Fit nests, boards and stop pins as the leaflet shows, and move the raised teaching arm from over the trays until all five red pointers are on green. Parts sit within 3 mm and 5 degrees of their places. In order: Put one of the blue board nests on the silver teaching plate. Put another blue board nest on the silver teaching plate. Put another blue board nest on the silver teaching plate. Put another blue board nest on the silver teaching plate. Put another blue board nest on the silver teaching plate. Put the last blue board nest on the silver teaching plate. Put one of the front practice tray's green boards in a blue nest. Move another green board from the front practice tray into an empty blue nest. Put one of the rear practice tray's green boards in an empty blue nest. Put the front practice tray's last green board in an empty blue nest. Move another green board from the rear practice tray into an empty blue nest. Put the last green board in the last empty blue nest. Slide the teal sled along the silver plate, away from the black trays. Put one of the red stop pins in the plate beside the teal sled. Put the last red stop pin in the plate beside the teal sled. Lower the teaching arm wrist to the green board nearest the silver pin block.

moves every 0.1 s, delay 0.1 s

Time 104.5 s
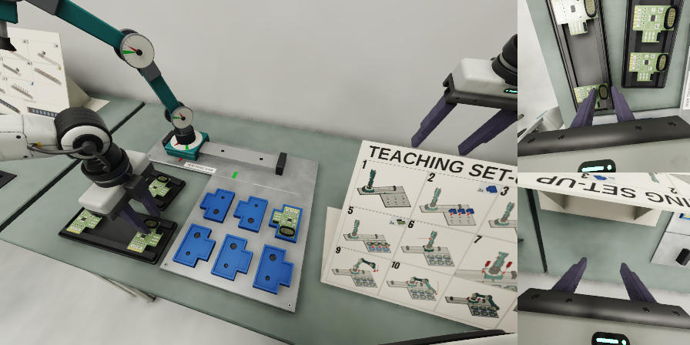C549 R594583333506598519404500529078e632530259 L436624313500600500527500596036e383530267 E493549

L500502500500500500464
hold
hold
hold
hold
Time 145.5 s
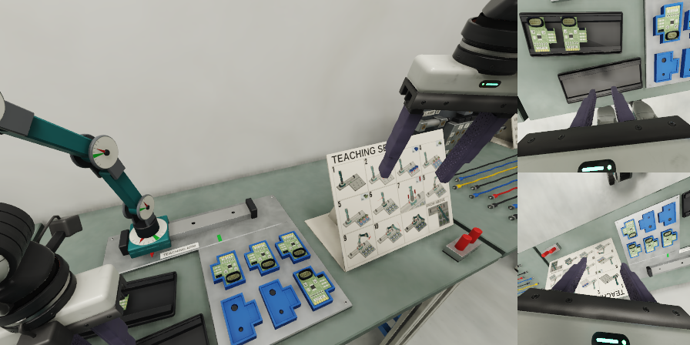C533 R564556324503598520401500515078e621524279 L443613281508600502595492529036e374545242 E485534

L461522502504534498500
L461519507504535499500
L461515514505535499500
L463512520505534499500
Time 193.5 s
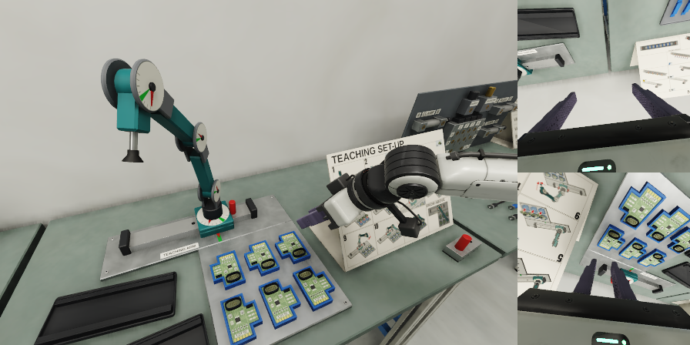C533 R532602343464581547424503435034e622539282 L373559295474570567407500464128e368545186 E485534

R553498483502505501500
R555500488502505502500
R556503492502505502500e515525436
R556505495502505501500e509525440
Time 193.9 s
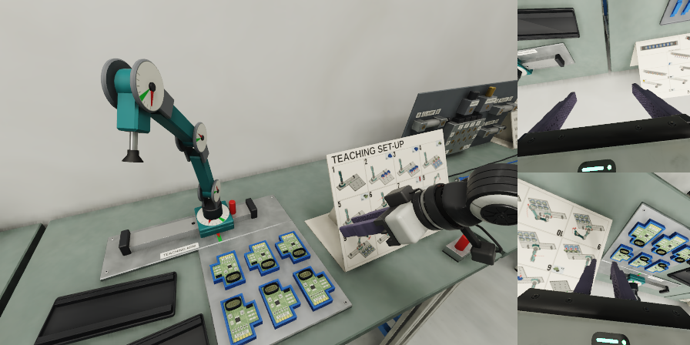C533 R556601336465578553419503441034e635548255 L373559295474570567407500464128e368545186 E485534

R556506497503505501500e502520446
R556508499503505501500e498516453
R556507500503505502500e495514460
R556508500502505502500e494512466
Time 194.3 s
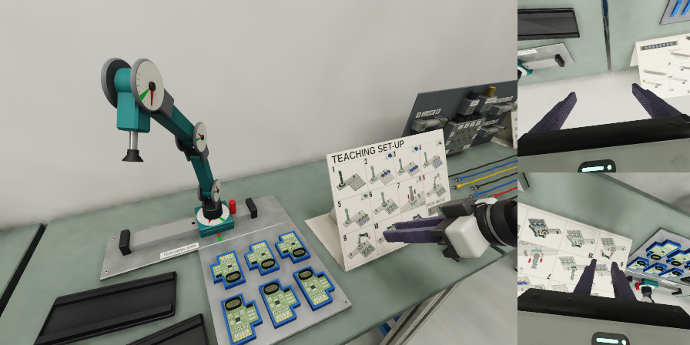C533 R580604335467574558415504447034e636557231 L373559295474570567407500464128e368545187 E485534

R556508500502505502500e494509472
R555508501503505502500e494508478
R556508501503505502500e494511484
R556508502503505502500e495511491
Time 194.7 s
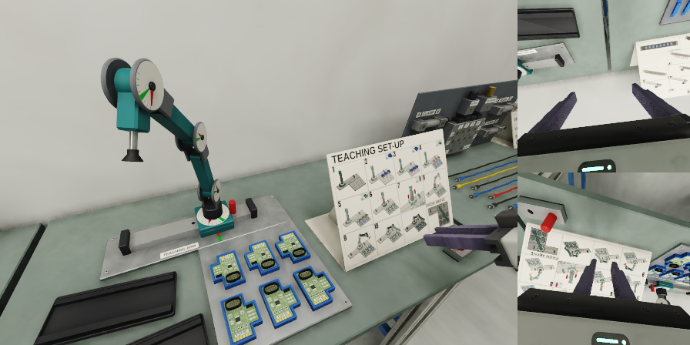C533 R604607335469570564411502454034e634561218 L373559295474570567407500464128e368545186 E485534

R555509502503505502500e496510495
R554509502503505502500e497510500
R550510503503505502500e498511504
R543510504502504501500e499510508
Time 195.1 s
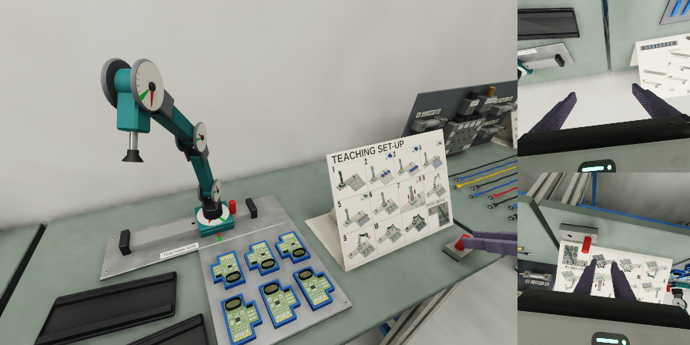C533 R628611336470566569408500460034e632566216 L373559295474570567407500464128e368545186 E485534

R527511508501503500500e501505510
R512511510501502500500
R503509509
R500505507
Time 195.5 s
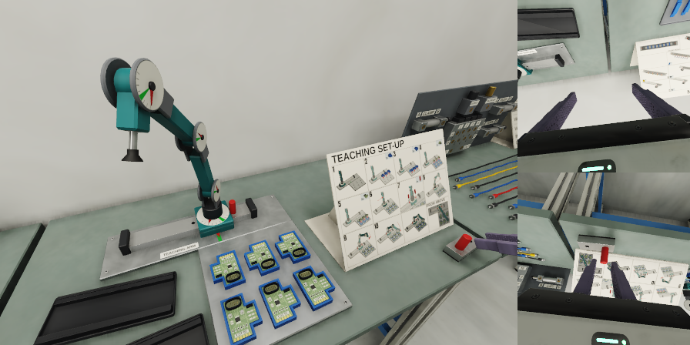C533 R638616339472564571407500463034e632569220 L373559295474570566407500463128e368545186 E485534

R499503503
hold
hold
hold
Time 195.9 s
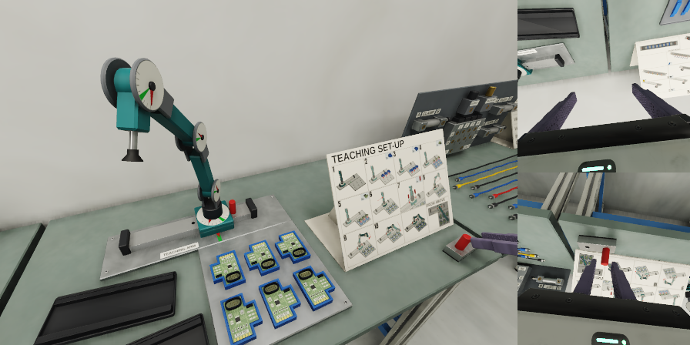C533 R638617341472564571407500463034e632569222 L373559295474570566407500463128e368545187 E485534

hold
R499501502
R497503504
R496506507
R495509509
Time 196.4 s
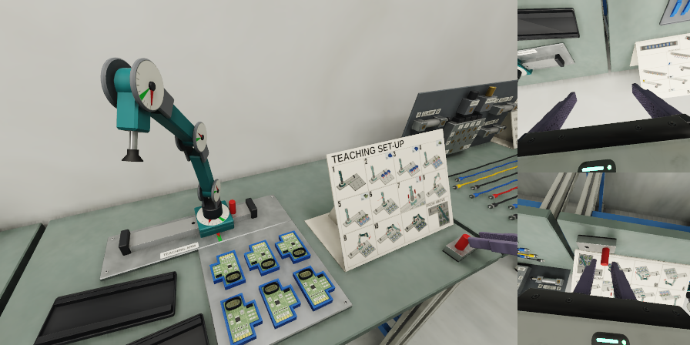C533 R637618342472564571407500464034e632569222 L373559295474570566407500463128e368545187 E485534

R495510510
R495509510
R497507508
R498504505
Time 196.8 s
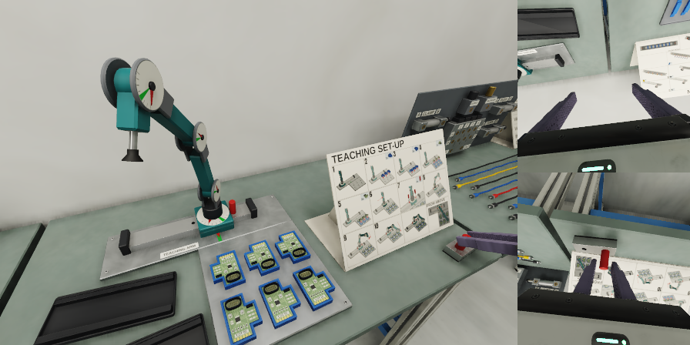C533 R635622346472564571407500463034e633569226 L373559295474570566407500463128e368545187 E485534

R499502502
hold
hold
R500500500500500500467
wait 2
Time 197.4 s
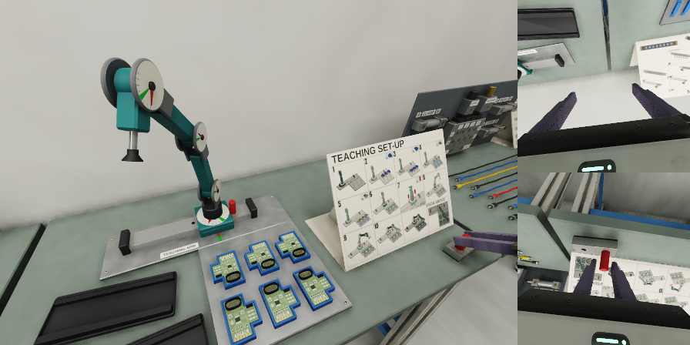C533 R635623347472564571407500464034e633569227 L373559295474570566407500463128e368545187 E485534

hold
hold
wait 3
R500496500
R500492500
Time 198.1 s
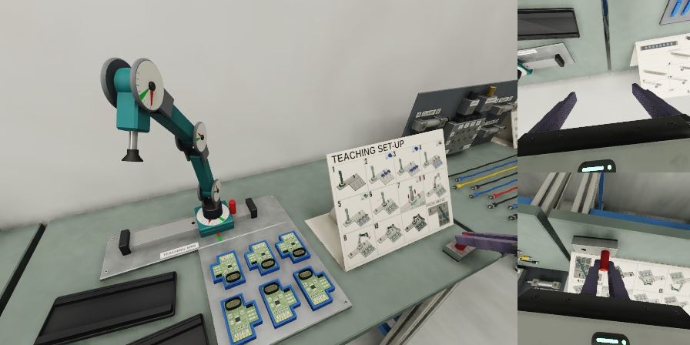C533 R635623347472564571407500464019e633569227 L373559295474570566407500463128e368545187 E485534

R500485500
R499480500
R493477500
R485476501
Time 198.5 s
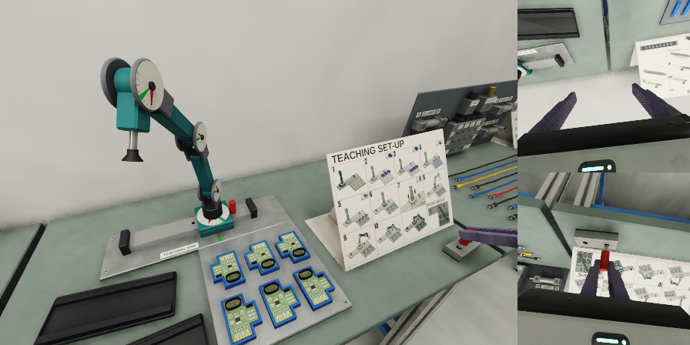C533 R635615347472564571407500464019e634567226 L373559295474570566407500463128e368545187 E485534

R472476502500501500500
R460476503500502501500e501493496
R453475503e501494499
R451476503500501500500e502492504
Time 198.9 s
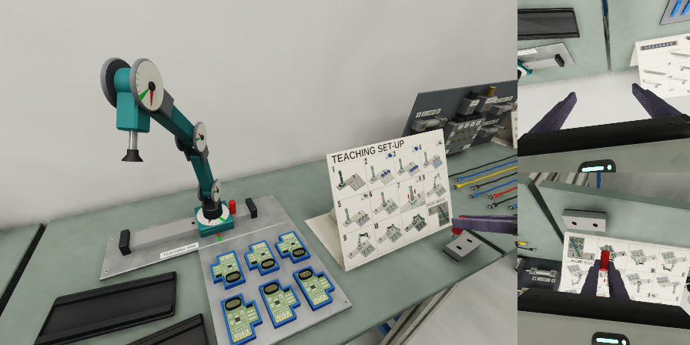C533 R623606348474564572406500465019e634564224 L373559295474570566407500463128e368545187 E485534

R450476503500502500500
R450476503500502501500
R449477503500502501500
R449478503500502501500e503492524
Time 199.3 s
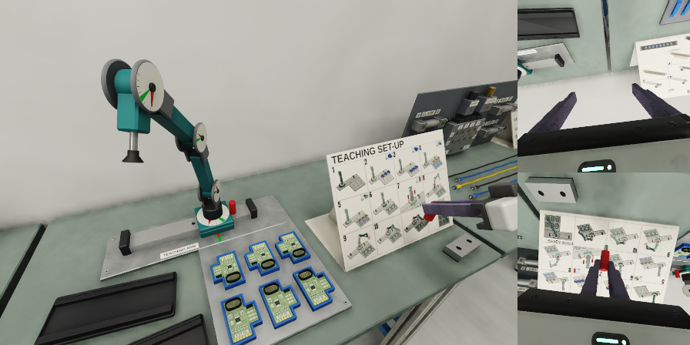C533 R602596349476564573405500468019e636560227 L373559295474570566407500463128e368545186 E485534

R449477503e502493529
R449478503500502501500e502488534
R449479502e499482540
R448481502500502500500e496478546
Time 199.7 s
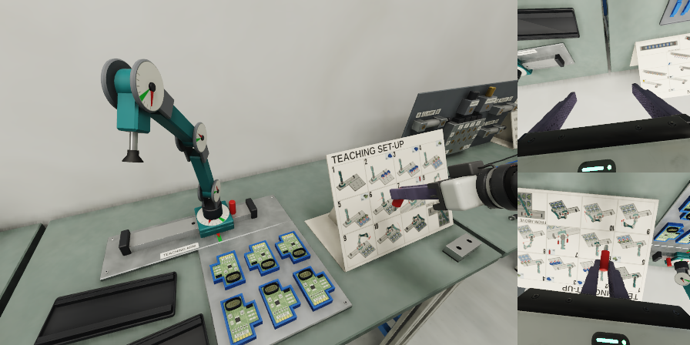C533 R579586350478564573404500471019e637555240 L373559295474570566407500463128e368545186 E485534

R448483502500502500500
R447487501500502501500
R446491501500502501500
R445495500500502500500e471469556
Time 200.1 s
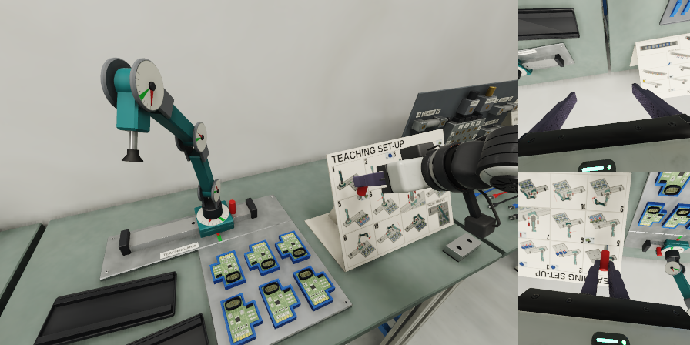C533 R556578351480564574403500474019e633544262 L373559295474570566407500463128e368545187 E485534

R445501500500502500500e463469555
R446505500e457474551
R446511499500501501500
R447514498500502501500
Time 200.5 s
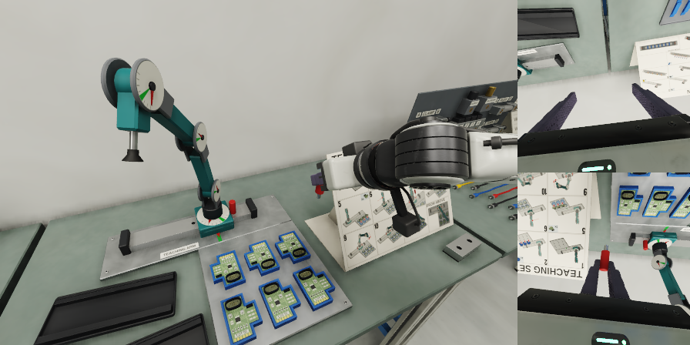C533 R532578352483564575403500477019e618532286 L373559295474570566407500463128e368545187 E485534

R447516498500502500500
R447517498500502500500e440494534
R448519498
R449520498500501500500
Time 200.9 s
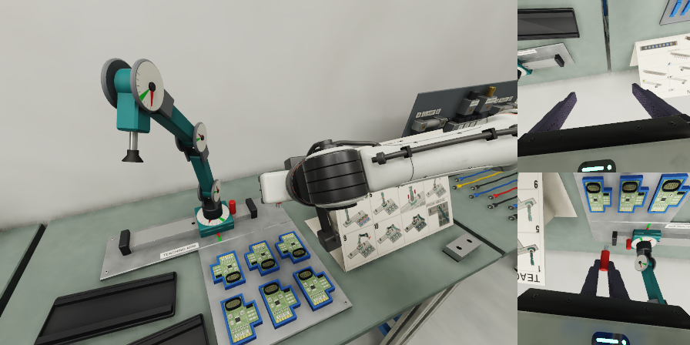C533 R509585351485564575402500481019e593528304 L373559295474570566407500463128e368545186 E485534

R449520499500502501500
R449521501e440511511
R449521503500501500500e442511506
R450522505500501500500e445516502
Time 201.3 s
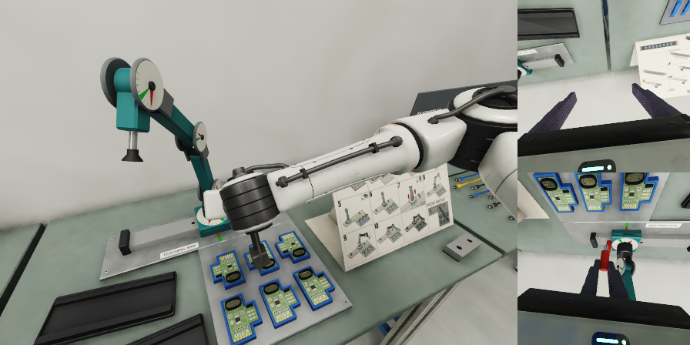C533 R486594351488564576401500484019e566532312 L373559295474570566407500463128e368545187 E485534

R451523508500501501500e448519498
R454523513500501501500
R458522518500501501500
R464519521501501500500
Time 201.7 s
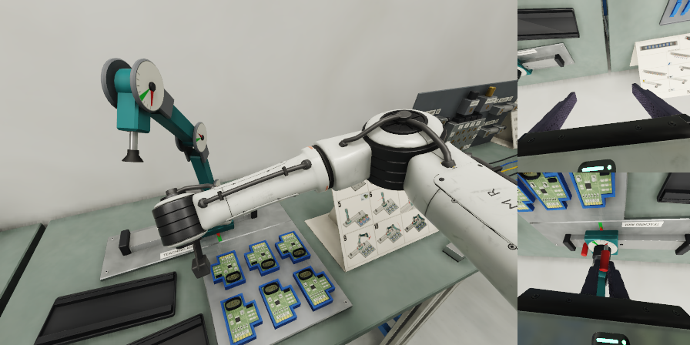C533 R465605355490565576401500487019e543540312 L373559295474570566407500463128e368545187 E485534

R475514521
R486508519
R494504518500499501500
R498502516e496500500
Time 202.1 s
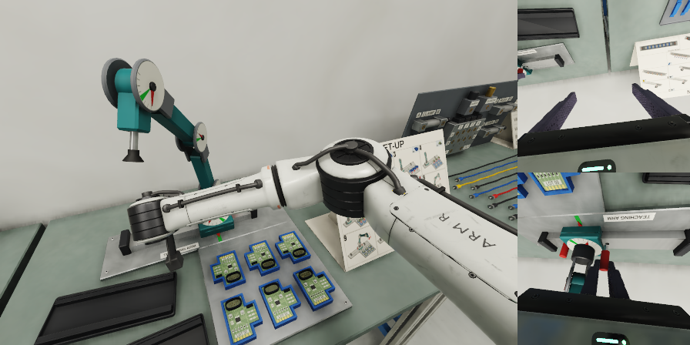C533 R453611363492564576401501489019e531547308 L373559295474570566407500463128e368545187 E485534

R499501511
R500500507
hold
R501500502500501500500
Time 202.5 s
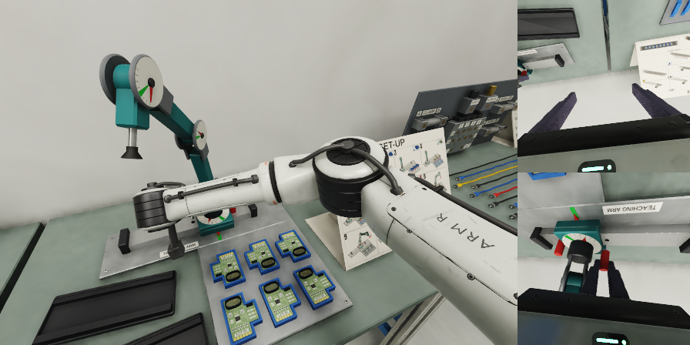C533 R452611368491564576401500488019e530546308 L373558295474570566407500463128e368545187 E485534

hold
hold
hold
R499503498
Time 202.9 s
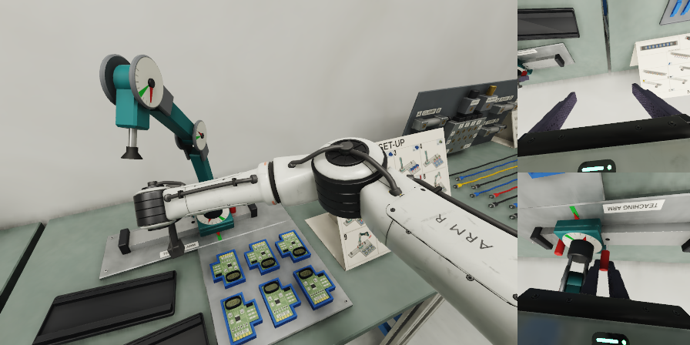C533 R452611369491564576401500489019e530546308 L373558295474570566407500463128e368545187 E485534

R498506497501500500500
R499507498
R500507500
R500506500
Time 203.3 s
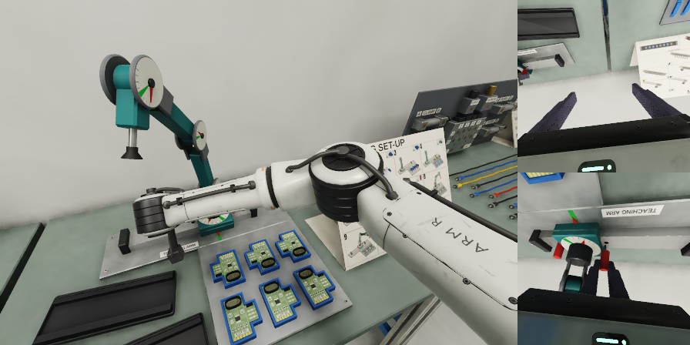C533 R452613368491564577401500489019e529548308 L373558295474570566407500463128e368545187 E485534

R500505500
R500504500
R500504500
R500504500
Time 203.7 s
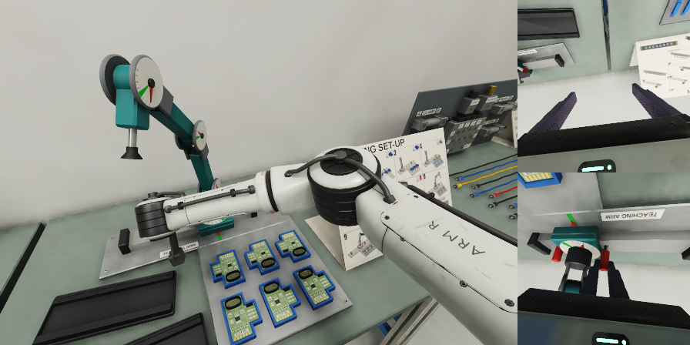C533 R452616368491564577401500489019e529549307 L373558295474570566407500463128e368545187 E485534

hold
R500501500
hold
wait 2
R500503500
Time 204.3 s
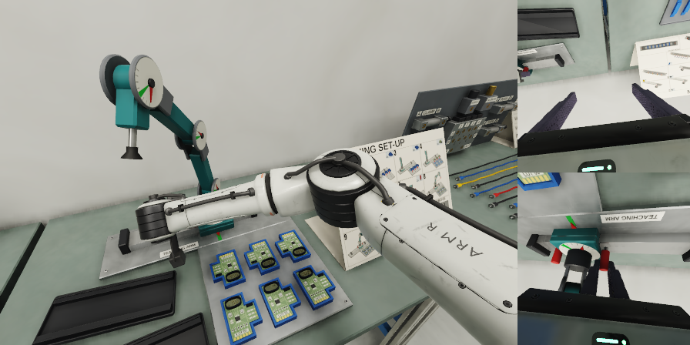C533 R452617368491564577401500489019e529550307 L373558295474570566407500463128e368545187 E485534

R500505500
R499506500
R499506500
R500504499
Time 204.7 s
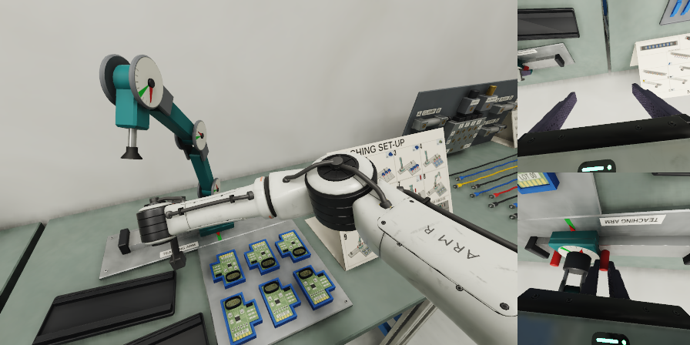C533 R452619368491564577401500489019e528551307 L373558295474570566407500463128e368545187 E485534

R500503499
R500502500
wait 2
R500502500500500500510
R500502500500500500508
hold
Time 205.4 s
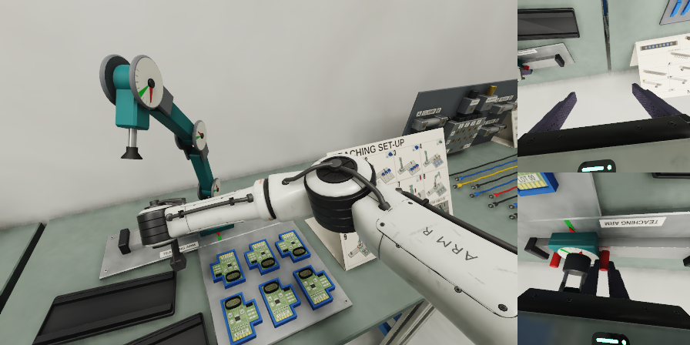C533 R452619368491563577401500489019e528552307 L373558295474570567407500463128e368545187 E485534

hold
hold
hold
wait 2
R501497496 L504499502501499495500
